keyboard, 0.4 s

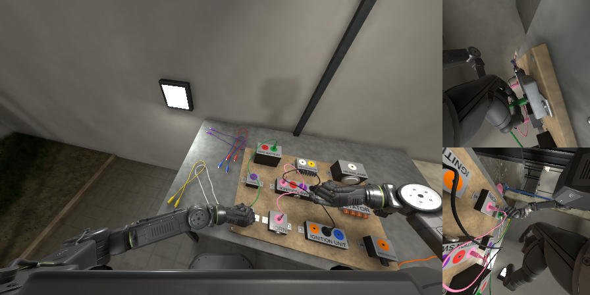R 310 457 211, -42 50 76, -88 0 -48, 31, tips 12 9 91, 13 70 92, 5 36 62, -8 34 56, -18 33 50. L 109 579 183, 67 36 64, -72 13 68, 1, tips 13 -29 89, 16 -47 91, 5 -38 53, -8 -36 47, -18 -35 43. Base. Head 0 50. Camera 621, 0 77 64, 100 0 0

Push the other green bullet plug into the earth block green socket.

L> f4 w1 x1 thumb 3 -10 -9 index 2 8 -10
